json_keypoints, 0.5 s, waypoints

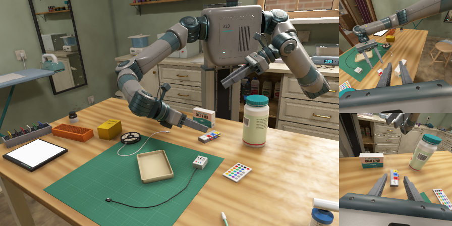R 579 -318 66, -26 79 -55, 93 35 7, 59. L 475 -180 193, -15 -82 -55, -99 17 2, 26. Camera 1393 -510 483, -92 9 -39, 13 99 -7
{"right": {"points": [610.2, -413.3, 132.5, 542.4, -331.8, 63.7, 616.1, -304.1, 69.3]}, "left": {"points": [492.5, -81.2, 258.8, 451.7, -176.2, 193.6, 497.4, -183.9, 192.7]}}

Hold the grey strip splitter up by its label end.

{"right": {"points": [628.1, -395.6, 125.7, 546.2, -328.0, 57.3, 615.7, -290.4, 56.9]}, "left": {"points": [491.1, -101.0, 254.7, 447.8, -192.5, 186.2, 493.2, -202.2, 186.2]}}
